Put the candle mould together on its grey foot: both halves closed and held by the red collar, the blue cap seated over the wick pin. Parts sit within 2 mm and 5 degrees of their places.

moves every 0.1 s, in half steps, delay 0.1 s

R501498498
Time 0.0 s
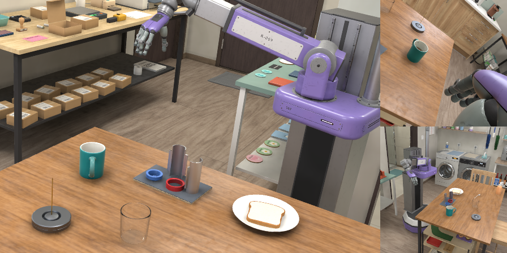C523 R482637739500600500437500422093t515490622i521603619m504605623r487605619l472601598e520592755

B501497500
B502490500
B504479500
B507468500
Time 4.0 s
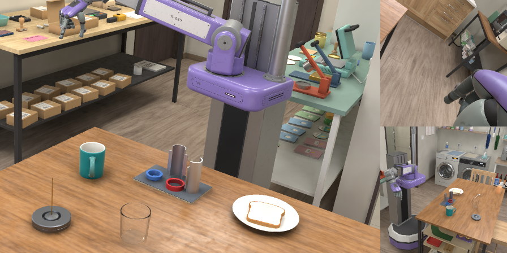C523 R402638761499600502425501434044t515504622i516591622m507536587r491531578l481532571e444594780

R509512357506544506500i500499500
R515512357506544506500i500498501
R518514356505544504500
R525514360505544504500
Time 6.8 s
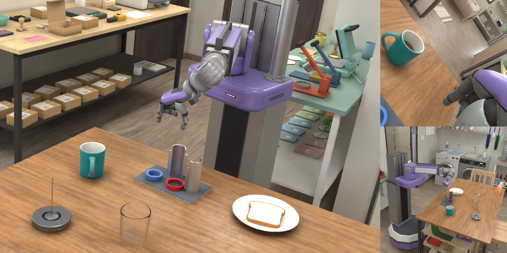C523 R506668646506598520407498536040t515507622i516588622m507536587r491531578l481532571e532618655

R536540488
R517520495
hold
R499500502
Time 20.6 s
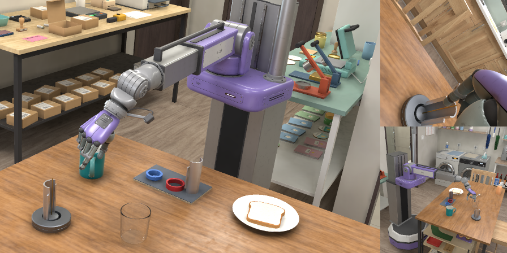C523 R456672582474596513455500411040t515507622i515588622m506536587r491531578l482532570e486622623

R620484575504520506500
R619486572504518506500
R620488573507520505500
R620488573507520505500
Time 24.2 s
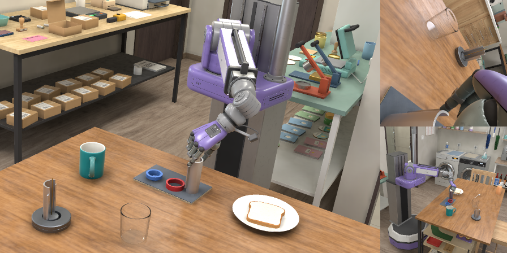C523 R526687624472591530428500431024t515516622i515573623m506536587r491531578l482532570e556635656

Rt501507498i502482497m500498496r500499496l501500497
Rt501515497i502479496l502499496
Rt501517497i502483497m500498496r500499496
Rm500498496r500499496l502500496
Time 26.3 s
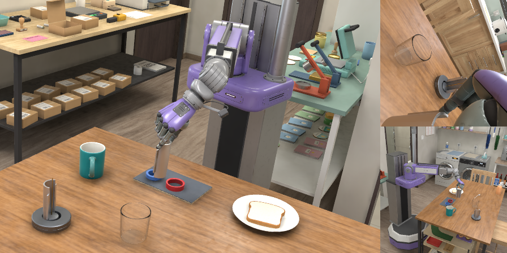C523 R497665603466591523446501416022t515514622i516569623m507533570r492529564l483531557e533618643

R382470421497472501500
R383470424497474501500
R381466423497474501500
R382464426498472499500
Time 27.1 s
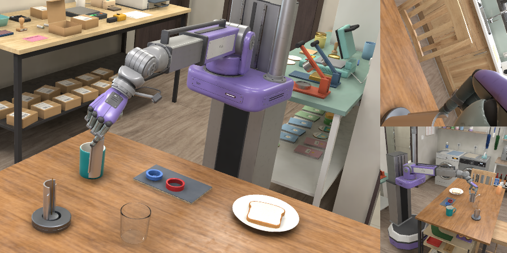C523 R453653574460591510478501402022t515514622i516569623m507533570r492529564l483531557e489608621

R423506460498484499500
R437526469498490499500
R450554480499494502500
R460574488
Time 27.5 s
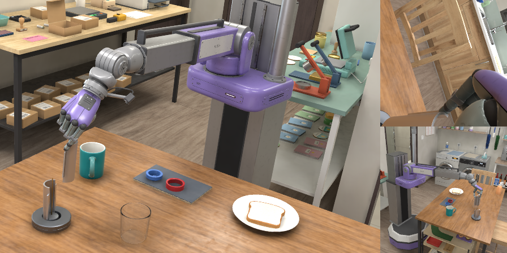C523 R439656566460591506487501401022t515514622i516569623m507533570r492529564l483531557e473608614

R472592496
R480594501498500499500
R490578503
R494554504
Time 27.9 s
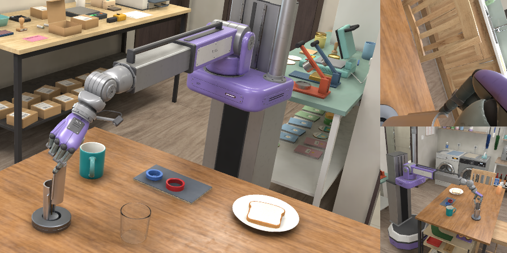C523 R434673565459591506488501401022t515514622i516569623m507533570r492529564l483531557e467622612

R497526503
hold
hold
hold
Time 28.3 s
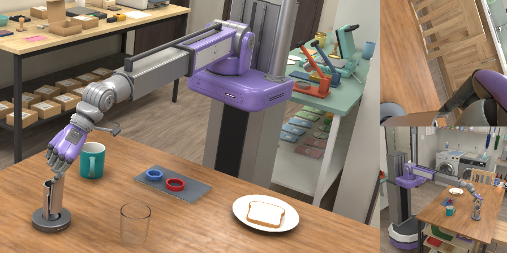C523 R433678565459591505488501401022t515514622i516569623m507533570r492529564l483531557e466629612

hold
hold
R501496503
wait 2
R497502501501502496500
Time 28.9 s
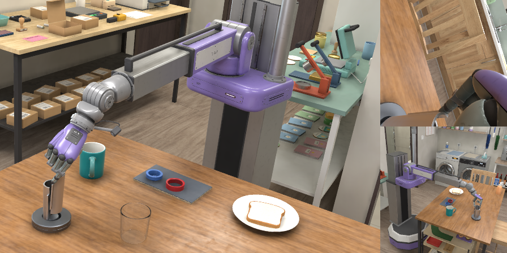C523 R433678565459591505488501401022t515514622i516569623m507533570r492529564l483531557e466629612

R494508500502502494500
R490512498503502492500
R491512497502502494500
R494508498501502496500
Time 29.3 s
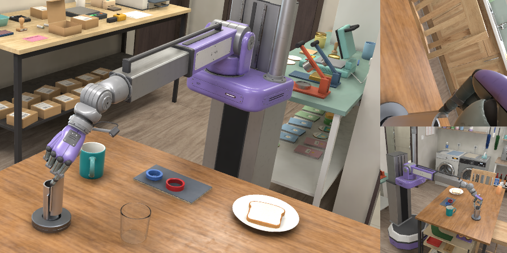C523 R433680565462592507487502401022t515514622i516569623m507533570r492529564l483531557e465630611

hold
hold
hold
R499500504501500498500
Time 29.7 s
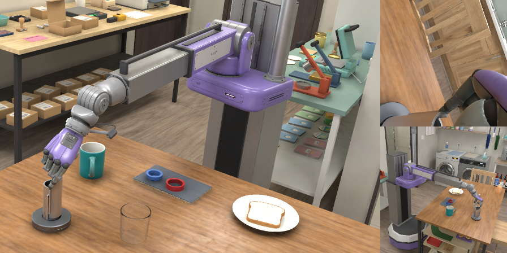C523 R432681564464593508487503401022t515514622i516569623m507533570r492529564l483531557e463630610

R497504503
R495508502
R497508503
R499510504
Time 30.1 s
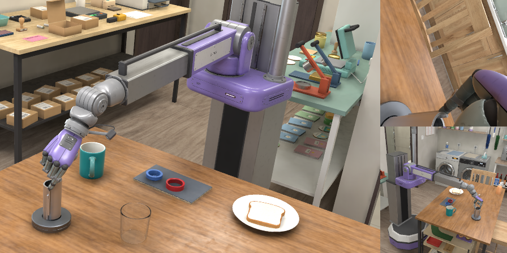C523 R431683564464593508487504401022t515514622i516569623m507533570r492529564l483531557e463631610

R499510504
R499510502
R499510502
R499506502
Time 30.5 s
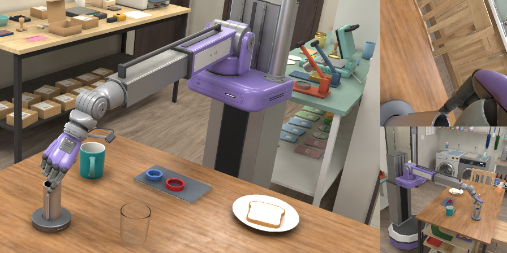C523 R431685564464593508487504401022t515514622i516569623m507533570r492529564l483531557e462633610

R499502502
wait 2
Rt501508499i501492499
Rt501500500i500501500r500500499
R501496503t500499500r500500501
Rr499500500
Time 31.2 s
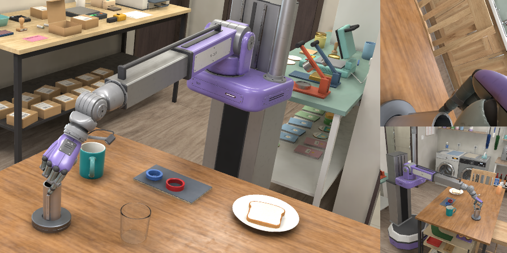C523 R431686564464593508487504401023t515513623i516570623m507533570r492529564l483531557e462634610

Rt500499500i501500500r500500499
R499494504t500499500i500501500r500500499
R499482504t500495500i500505500m500500501r500500501
R499468504t500493499i500511500m500502505r500500503l499501504
R504446506t500492499i500514499m499501510r499501509l500500506
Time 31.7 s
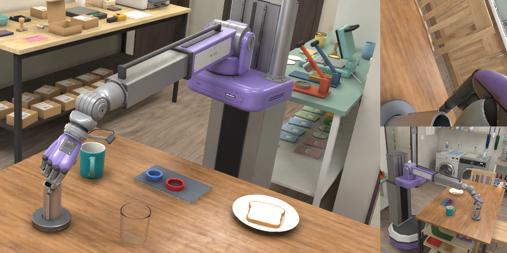C523 R431685564464593508487504401027t515510623i516573623m507533570r492529565l483531557e462634610

R511434510499502497500t500492500i500513499m499502509l500500510
R526442522499508497500t500491500i500511498m499502508r499502508l500501507
R539460533499516496500i500508499m500502507r500501503
R560492547498528493500t500497500m500501506r500501503l500501502
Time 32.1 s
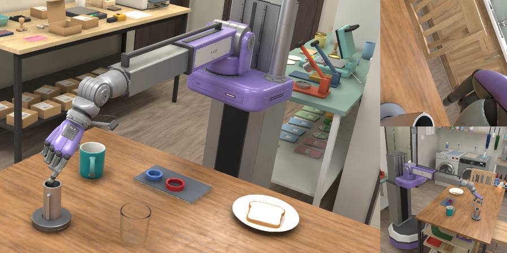C523 R433675566466594508485503401047t515500622i516589622m506535581r491530575l482531566e464625611

R575512559497540490500t500501500l500500502
R588530570495552490500l500500504
R596534577494558487500t500503500l500500503
R601534581491562488500
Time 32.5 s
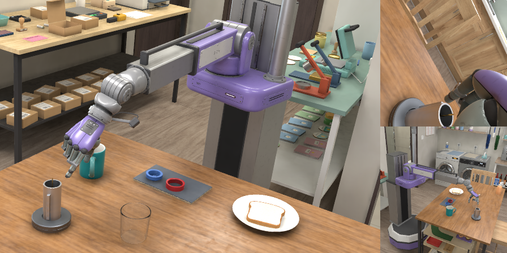C523 R447676576473595514462503407052t515498622i516594621m506536586r491531578l482532569e479625619

R604532584491562488500t500503500
R606528585491562490500
R605528587491562490500
R605526587490562492500
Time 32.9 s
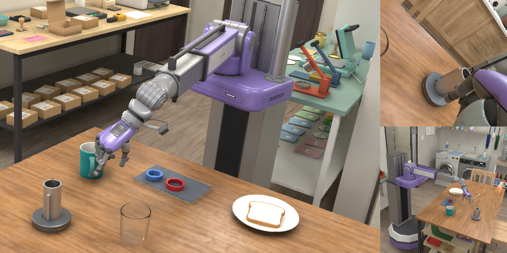C523 R467682591486598515429501429049t515501622i516594621m506536586r491531578l482532570e500630629

R605524587488562491500
R607524587488562493500
R607524587488562493500
R607524587489562496500
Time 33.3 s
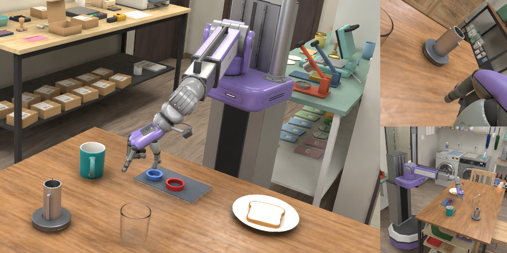C523 R487687607496599510407500463049t515501622i516594621m506536586r491531578l482532570e519634640

R605526587488562498500
R595530579490552498500
R583532566494538500500
R556534546499520497500
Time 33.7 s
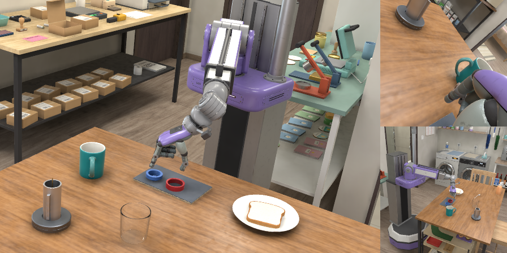C523 R506692622499600501400499501049t515501622i516594621m506536586r491531578l482532570e537638650

R534530525501508498500
R513522511
hold
hold
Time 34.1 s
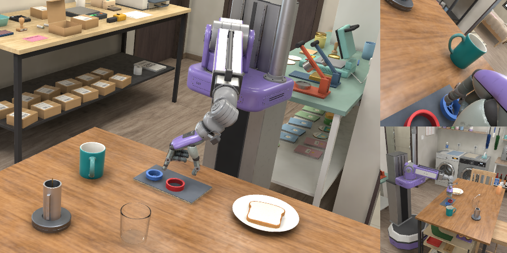C523 R514698629500600500400500510049t515501622i516594621m506536586r491531578l482532570e544642654

hold
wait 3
R498500499
hold
hold
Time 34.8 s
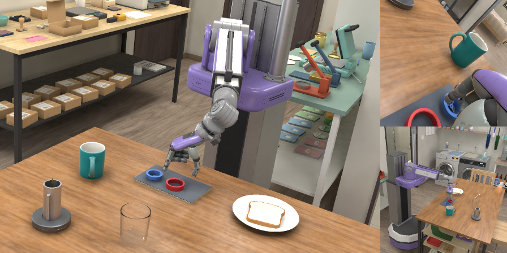C523 R514698628500600500400500510049t515501622i516594621m506536586r491531578l482532570e544643654

hold
R495508502t500501500i500499500
R490518503t500504500i500495501m500500499r500500499l501500500
R488528504t500501500i499500500m500501500l500500501
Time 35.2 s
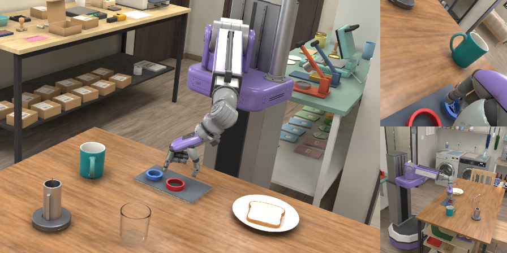C523 R514699628500600500400500509048t515502622i516593622m506536586r491531578l482532570e544643654

R488532504t500503500i500499500l500501500
R490532503t500510500i500493501m500499498r500499497l501500498
R493534502t500502500i500497501m500500501r499500500l500500501
R497528501t500502500i500496501m500500501r500500501
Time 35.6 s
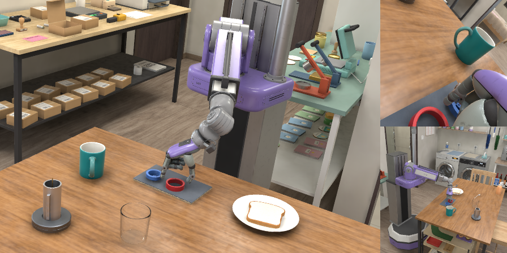C523 R512706629500600500400500509038t515509622i516588622m506536585r491531577l482532569e542648654

R499522502t500503500i500495501
R499512502t499508500i499491501
Rt499509500i499490500r500500499
Rt500503500i500501500
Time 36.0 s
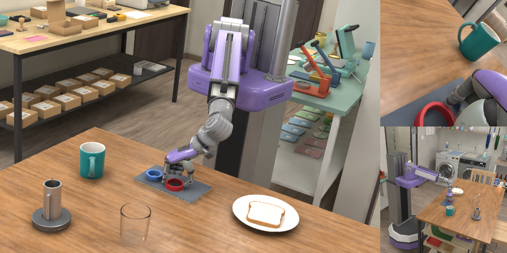C523 R512710629500600500400500510033t515512622i515582623m506536587r491531579l481532571e542652654

Rt501503499i501496500m500500499r500500498l501500499
Rt501509498i501488500m500498496r500499496l502499496
Rt501513498i501483499r500499496
Ri501485500m500498496r500499496l502499496
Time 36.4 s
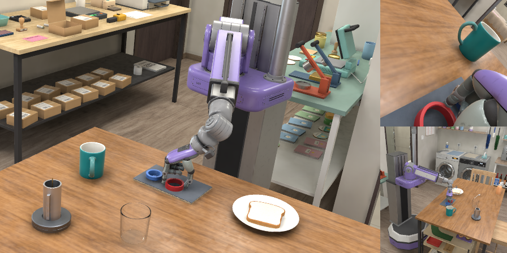C523 R512710629500600500400500510031t515512622i515581623m506535584r492531576l482531568e542652654

Rt501517497i502482498m500498496r500499496l502500496
Rm500498496r500499496l501500496
Rm500499496r500499496l501499496
Rm501499496r500499496l501499496
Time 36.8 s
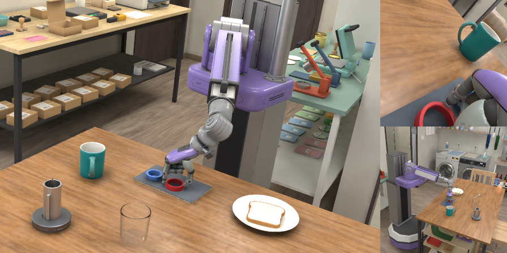C523 R512710629500600500400500510029t515513622i516580623m506533579r492529572l483531563e542652654

R499490502i501482499m501499496r500499496
R499478502m500499496r500499496
R496456499m500499496r500499496l500501499
R489436494500496500500
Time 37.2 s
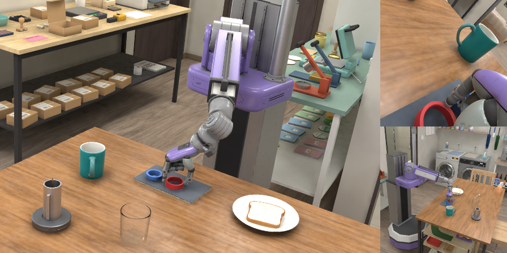C523 R512707629500600500400500510028t516513622i515581623m507532574r492528568l484530559e542651654

R476428483500490500500m500500497r500500497l500501499
R461434473500482500500
R441448457500476500500
R420464444500470500500m500501499r500501498
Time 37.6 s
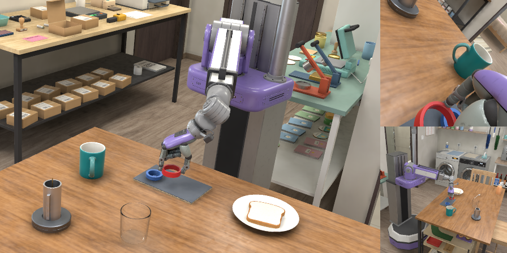C523 R507695625500600501400500502028t516513622i515581623m507531571r492528566l483531557e538641653

R406472430498466499500
R396474422497462501500
R389474418497460501500
R388474415497460501500
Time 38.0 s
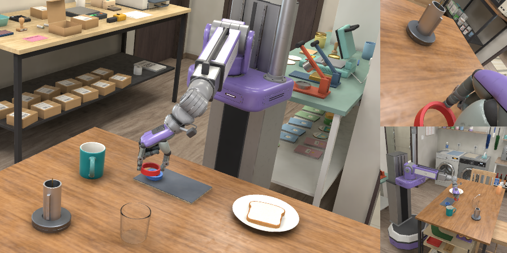C523 R489690611501600501402501479028t516513622i515581623m507532570r492529565l483531557e524636646

R387474417497460501500
R387470417497460501500
R387468417497460501500
R389466418497460501500
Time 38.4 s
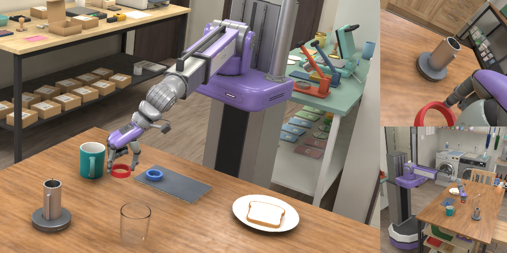C523 R468685595501600502411502455028t516513622i515581623m507532570r492529565l483531557e503632635

R389464420497460501500
R389460420497460501500
R392460421497462501500
R397462425497466501500
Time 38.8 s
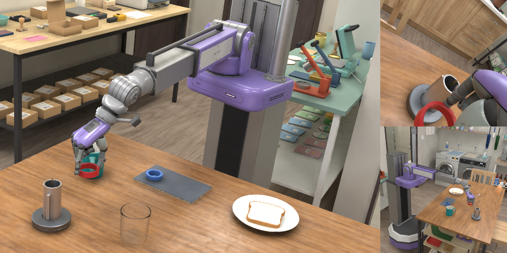C523 R448678580500600502426502433028t516513622i515581623m507532570r492529565l483531557e481627624

R411476434497474501500
R427494448
R451512465
R473526482
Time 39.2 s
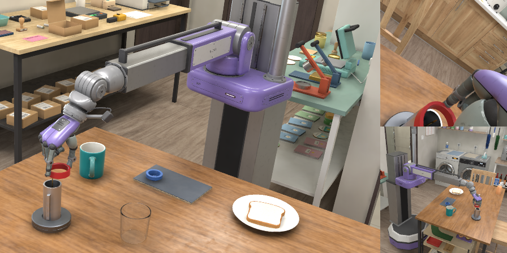C523 R432675568500600501436501423028t516513622i515581623m507532570r492529565l483531557e461623613

R490524492
R498514499
R499504502498498499500t500516497r499500498
hold
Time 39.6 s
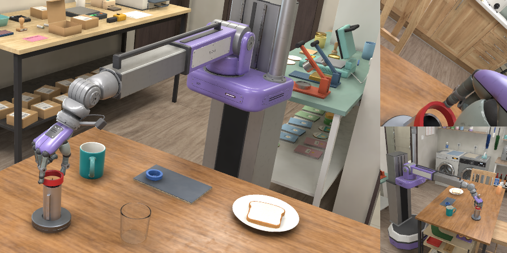C523 R429679566500600501436501423028t516513622i515581623m507532570r492529565l483531557e458627610

hold
R501498503
R501502503
R502506505
